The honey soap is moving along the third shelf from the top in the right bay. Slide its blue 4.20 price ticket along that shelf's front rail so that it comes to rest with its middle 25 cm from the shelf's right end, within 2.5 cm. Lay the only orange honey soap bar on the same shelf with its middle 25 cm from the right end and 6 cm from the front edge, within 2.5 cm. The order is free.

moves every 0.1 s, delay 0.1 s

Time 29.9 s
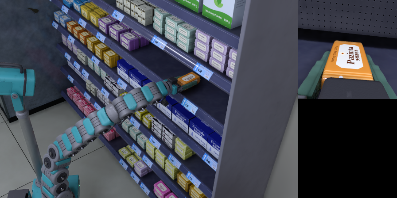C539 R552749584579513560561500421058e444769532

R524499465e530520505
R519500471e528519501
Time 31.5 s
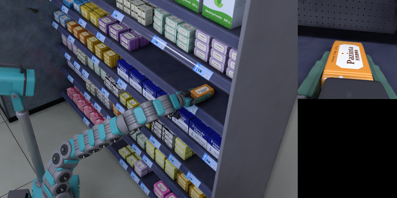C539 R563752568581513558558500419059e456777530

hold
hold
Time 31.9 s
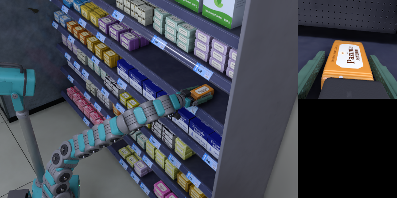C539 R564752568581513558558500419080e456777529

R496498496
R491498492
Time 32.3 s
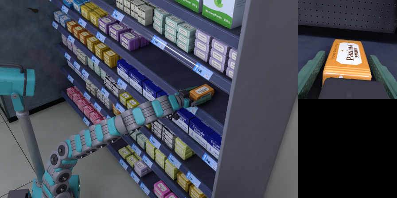C539 R559752564581512558558500419080e450773525

R472496479
R468496475
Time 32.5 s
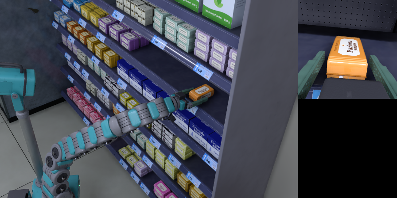C539 R554751561581512558558500419080e443770517

R466495474
R467494476
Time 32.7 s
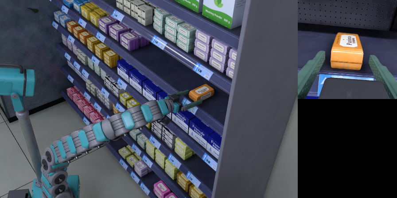C539 R546751556581512558558500419080e434767508

R473495480
R480497485
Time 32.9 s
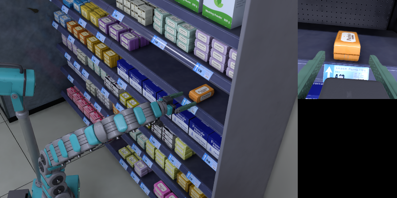C539 R540749551581512558558500419080e428765503

R488498490
R494498496500499500500
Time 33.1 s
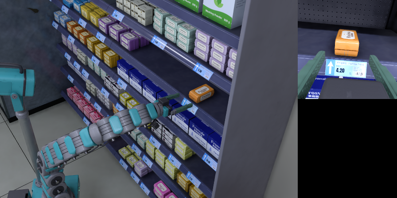C539 R538749549581512558558500419080e425765500

hold
hold
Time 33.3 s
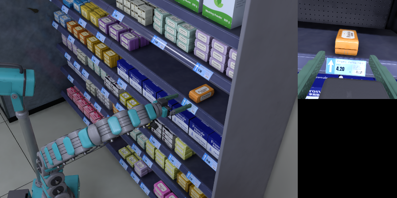C539 R537749549580512558559500419080e425765500

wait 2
R498499500
hold
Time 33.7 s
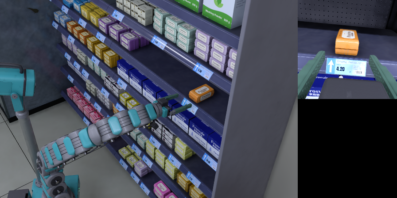C539 R537749549580512558559500419080e425765500

hold
hold
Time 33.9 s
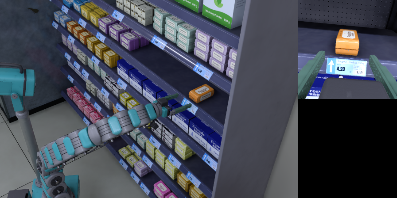C539 R537749549580512558559500419080e425765500

hold
hold
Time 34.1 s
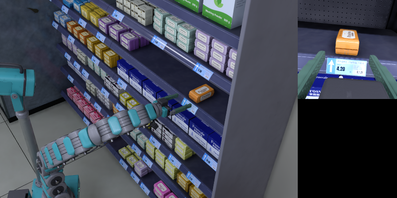C539 R537749549580512558559500419080e425765500

hold
hold
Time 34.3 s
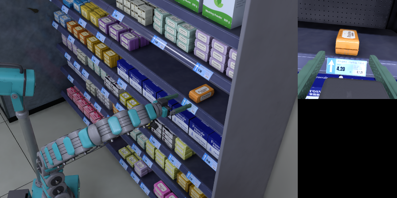C539 R537749549580512558559500419080e425765500

hold
hold
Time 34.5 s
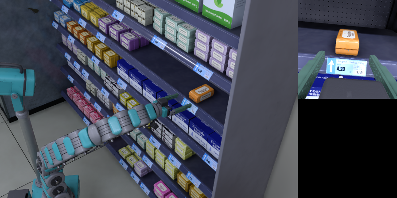C539 R537749549580512558559500419080e425765500

hold
hold
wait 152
done
